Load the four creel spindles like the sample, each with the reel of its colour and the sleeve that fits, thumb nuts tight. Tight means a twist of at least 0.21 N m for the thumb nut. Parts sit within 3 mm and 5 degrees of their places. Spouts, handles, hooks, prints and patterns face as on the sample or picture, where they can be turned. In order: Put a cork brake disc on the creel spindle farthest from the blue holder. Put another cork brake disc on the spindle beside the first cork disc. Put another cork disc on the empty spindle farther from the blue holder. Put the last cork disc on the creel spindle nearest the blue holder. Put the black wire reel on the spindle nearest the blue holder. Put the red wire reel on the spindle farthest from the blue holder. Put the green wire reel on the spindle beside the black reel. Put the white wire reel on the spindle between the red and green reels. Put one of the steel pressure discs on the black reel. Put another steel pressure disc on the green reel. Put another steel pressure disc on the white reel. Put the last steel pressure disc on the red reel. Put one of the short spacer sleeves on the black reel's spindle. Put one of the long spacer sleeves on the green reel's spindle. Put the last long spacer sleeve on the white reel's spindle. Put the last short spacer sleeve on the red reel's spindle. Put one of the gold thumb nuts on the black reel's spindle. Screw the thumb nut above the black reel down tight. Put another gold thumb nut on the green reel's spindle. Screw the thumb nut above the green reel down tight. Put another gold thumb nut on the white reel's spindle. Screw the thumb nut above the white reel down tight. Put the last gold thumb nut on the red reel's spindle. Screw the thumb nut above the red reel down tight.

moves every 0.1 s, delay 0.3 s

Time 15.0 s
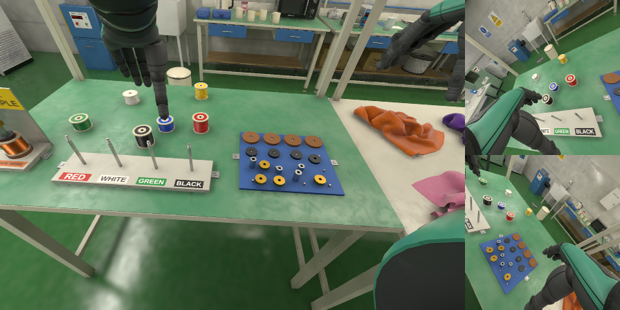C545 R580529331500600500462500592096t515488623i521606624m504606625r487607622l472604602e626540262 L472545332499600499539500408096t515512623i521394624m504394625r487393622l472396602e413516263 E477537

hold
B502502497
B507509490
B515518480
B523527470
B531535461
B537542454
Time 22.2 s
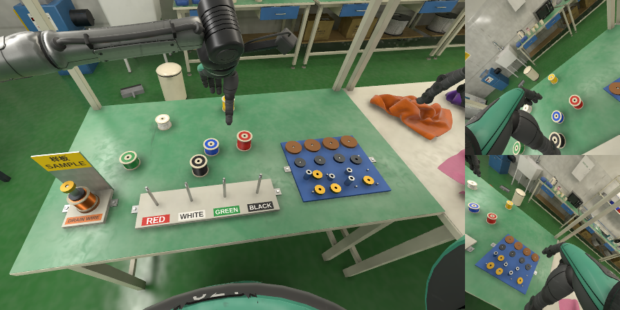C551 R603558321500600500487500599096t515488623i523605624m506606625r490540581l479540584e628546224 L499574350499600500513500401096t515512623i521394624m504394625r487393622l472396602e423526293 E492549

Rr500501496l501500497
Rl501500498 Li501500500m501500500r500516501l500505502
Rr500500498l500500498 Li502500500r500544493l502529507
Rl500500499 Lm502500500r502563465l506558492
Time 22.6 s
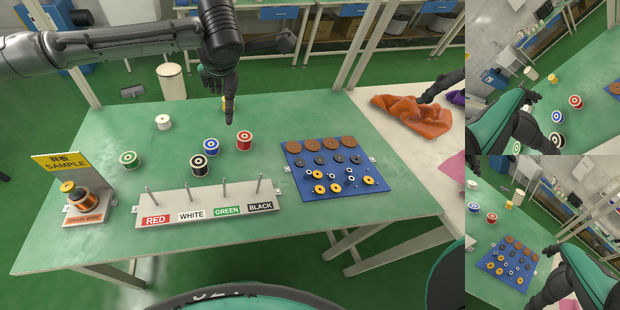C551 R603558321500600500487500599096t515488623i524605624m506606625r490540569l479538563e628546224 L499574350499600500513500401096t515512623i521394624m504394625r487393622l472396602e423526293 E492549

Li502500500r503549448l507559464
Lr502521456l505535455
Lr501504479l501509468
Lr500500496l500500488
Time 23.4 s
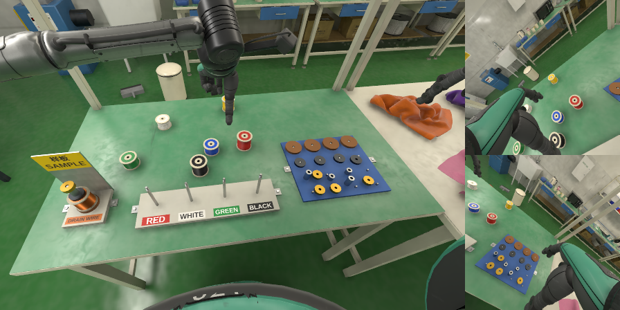C551 R603558321500600500487500599096t515488623i524605624m506606625r490540566l479539560e628546224 L499574350499600500513500401096t515512623i524395624m506394625r490460570l478462564e423526293 E492549

R499500500 L479492516496505497500r500501498l500500498e485516495
L468490522496507496500e479519491
L455491527496508495500e476524488
L440492530497509495500l500499499e472525484
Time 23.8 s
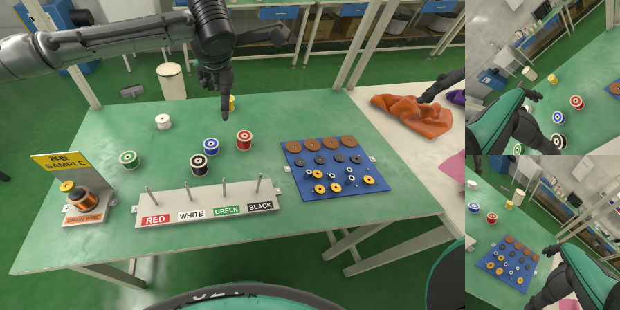C551 R603557321500600500487500599096t515488623i524605624m506606625r490540566l479539560e628546224 L497573353501600498511498401096t515512623i524395624m506394625r490459567l479462562e422527293 E492549

L426496530499509496500e471528481
L414500527501509497500e470528477
R500499500 L404504522503508499500e470525474
L399507516504507501500e472523472
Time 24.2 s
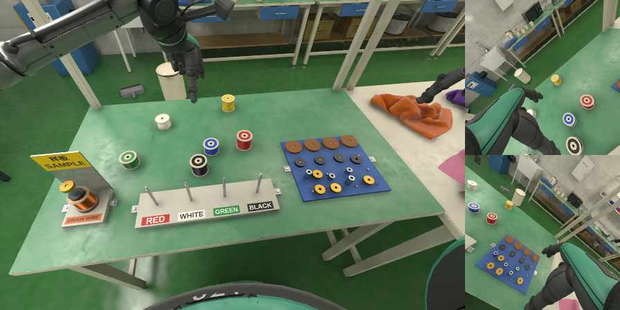C551 R603557321500600500487500599096t515488623i524605624m506606625r490540566l479539560e628546224 L478569363507599492499492400096t515512623i524395624m506394625r490460566l479461560e413536288 E492549

L399510508504506502500e475520472
L405510501504504504500e479516473
L416509495504503505500e482511475
L433507493504503505500e486508480
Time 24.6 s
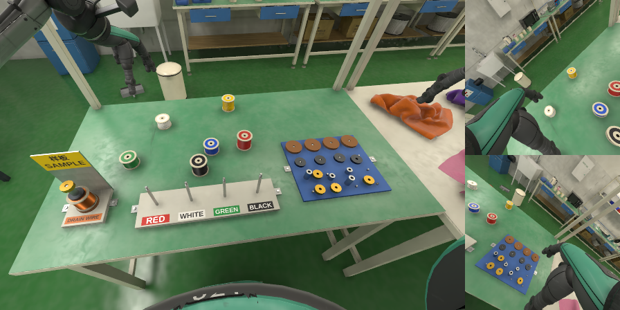C551 R603557321500600500487500599096t515488623i524605624m506606625r490540566l479539560e628546224 L440571372507600494488495401096t515512623i524395624m506394625r490460566l479461560e401546278 E492549

L452506493503502504500e490506485
L473504495
L490501498
L498499500500500501500
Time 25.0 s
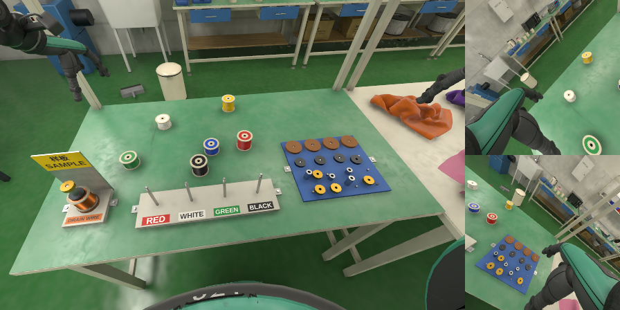C551 R603558321500600500487500599096t515488623i524605624m506606625r490540566l479539560e628546224 L408575370502600499484499401096t515512623i524395624m506394625r490460566l479461560e394551269 E492549

hold
hold
L501500500
hold
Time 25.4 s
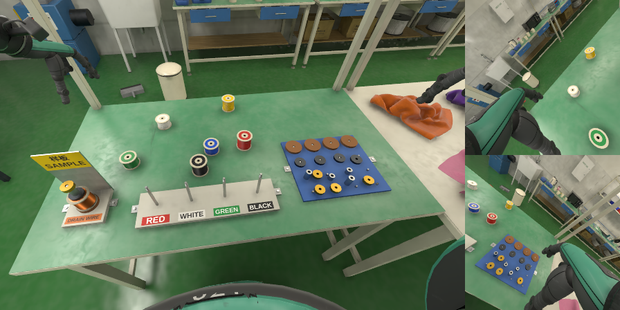C551 R603558321500600500487500599096t515488623i524605624m506606625r490540566l479539560e628546224 L403575369500600500483500401096t515512623i524395624m506394625r490460566l479461560e392552266 E492549

R500501501500500501500
R500503503500499502500
R500506505500498503500e499505505
R499508507500497503500e499509506
R498510510500496504500e499511508
R497512512500495505500e499511510
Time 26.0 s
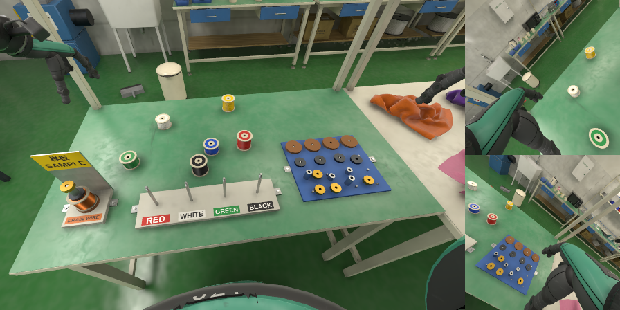C551 R603558321499600500487500599096t515488623i524605624m506606625r490540566l479539560e628546224 L404575370500600500483500401096t515512623i524395624m506394625r490460566l479461560e392552267 E492549

R496514515501495505500e498513512
R494517516501494506500e497515513
R491519518501493506500e497514515
R489521520501492506500e497513517
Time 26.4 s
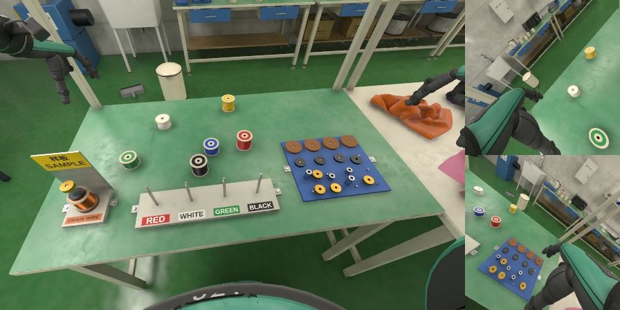C551 R602562325494600500482499598096t515488623i524605624m506606625r490540566l479539560e628550227 L404575370500600500483500401096t515512623i524395624m506394625r490460566l479461560e392552267 E492549

R487521522501491505500e496514521
R485522523501490505500e495515523
R483523524501490504500e495513524
R481524525501490503500e494511525
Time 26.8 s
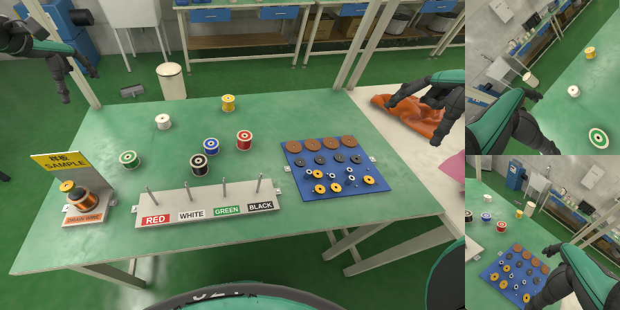C551 R598570332486599499473497596096t515488623i524605624m506606625r490540566l479539560e627555233 L404575370500600500483500401096t515512623i524395624m506394625r490460566l479461560e392552267 E492549

R480523525502490502500e494509525
R479523524502489501500e493508525
R479523523502489500500e493507525
R480521523502490499500
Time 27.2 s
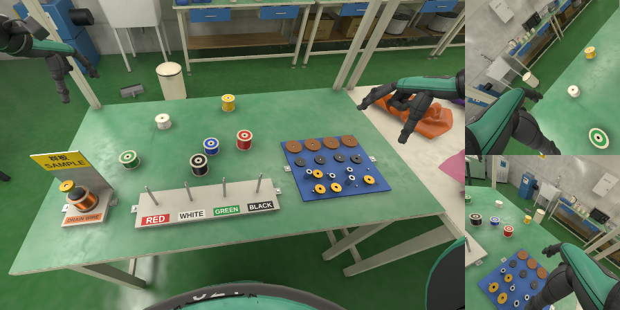C551 R591579342481598498460494591096t515488623i524605624m506606625r490540566l479539560e625560243 L404575369500600500483500401096t515512623i524395624m506394625r490460566l479461560e392552266 E492549

R482521521502490498500
R484520520502490496500e494499523
R486518519503491496500e495497521
R490517517503492495500e496494519
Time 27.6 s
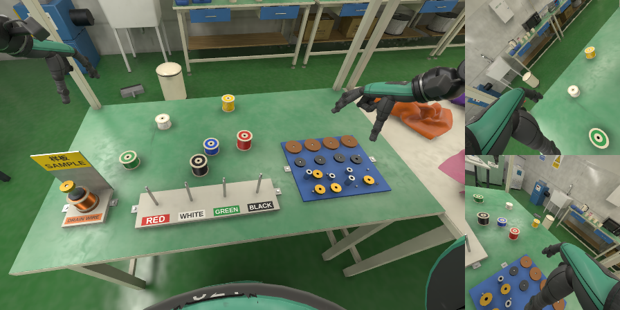C551 R583588351481598496446493584096t515488623i524605624m506606625r490540566l479539560e622562254 L404575370500600500483500401096t515512623i524395624m506394625r490460566l479461560e392552267 E492549

R493515515502493495500e496494517
R495513514502493494500e496493516
R497511512502494495500e497493514
R499509511502495495500e498493511
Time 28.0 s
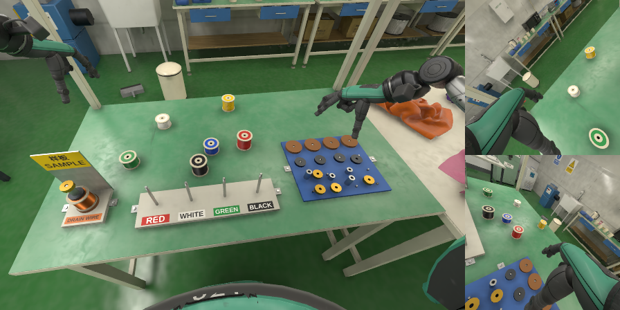C551 R578595359487599497435494576096t515488623i524605624m506606625r490540566l479539560e620561263 L404575369500600500483500401096t515512623i524395624m506394625r490460566l479461560e392552266 E492549

R501508509502496495500e498494509
R502506507502497496500e499495507
R502504505502498497500e500494505
R502503503501499498500
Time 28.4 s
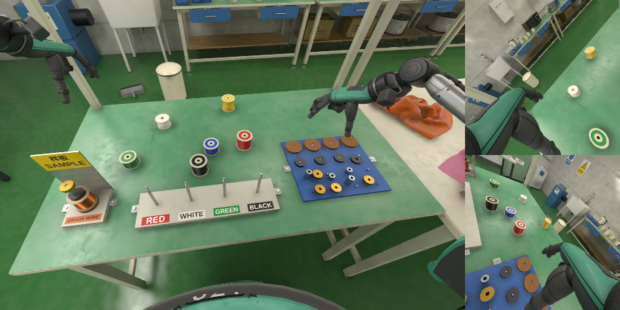C551 R577600364495600498429498570096t515488623i524605624m506606625r490540566l479539560e619558269 L404575369500600500483500401096t515512623i524395624m506394625r490460566l479461560e392552266 E492549

R501501502
hold
hold
R494497502t500501500i500497501m500499500
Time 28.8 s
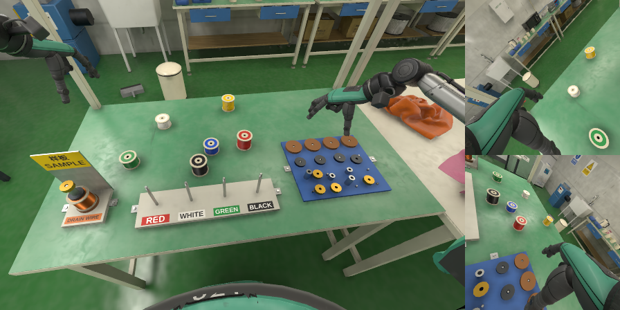C551 R578602367500600500426500568096t515488623i524605624m506606625r490540566l479539560e618556271 L404575369500600500483500401096t515512623i524395624m506394625r490460566l479461560e392552266 E492549

R487496504t500506501i500490501m500493500
R477501506t500512501i500485501m500488500
R472510508t500514501m500488500
R471521509t500507501i500497500m500490500
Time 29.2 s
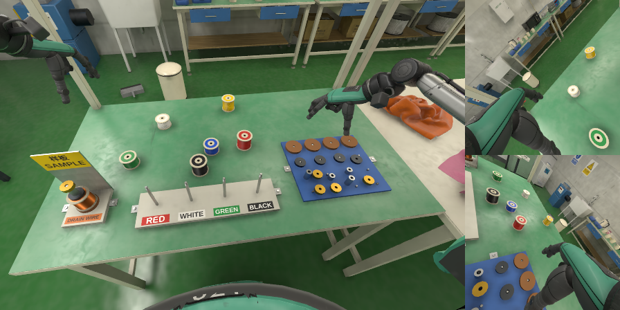C551 R577602367500600500426500568096t515488623i524605624m506606625r490540566l479539560e618557272 L404575369500600500483500401096t515512623i524395624m506394625r490460566l479461560e392552267 E492549

R474527508t500505500i500499500m500495500
R480533506t500504500i500497500m500498500
R486536504t501517500i499491500m500494500r500501498l500501498
R492538502t500501500i500501500m500499500r500501500l500501500
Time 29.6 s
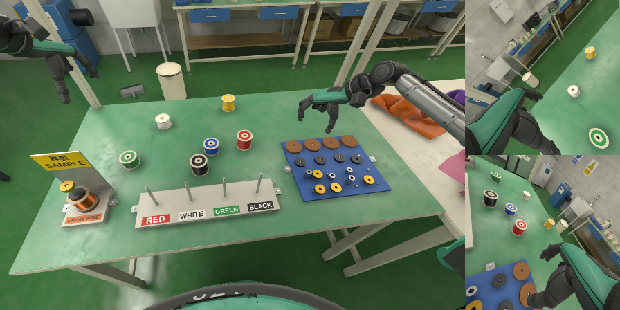C551 R567606370500600500426500567075t515501625i524591626m506593625r490540566l479539560e613561277 L404575370500600500483500401096t515512623i524395624m506394625r490460566l479461560e392552267 E492549

R496536501t500497500i500502500l500500501
R498532500r500500501l500499501
R499527500
R500521500
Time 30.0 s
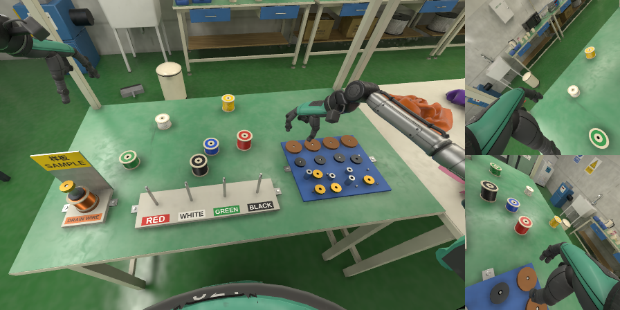C551 R561620372500600500426500567060t516512625i523586626m506588625r490540565l479540559e607567279 L404575370500600500483500401096t515512623i524395624m506394625r490460566l479461560e392552266 E492549

R500516500
R500511500
R500507500
R500504499
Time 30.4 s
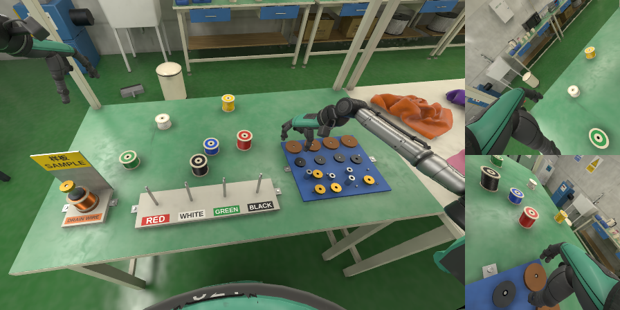C551 R560631372500600500426500567070t515504625i524590626m506590625r490540566l478539560e604571279 L404575369500600500483500401096t515512623i524395624m506394625r490460566l479461560e392552266 E492549

hold
hold
hold
Rt500503500i500496500
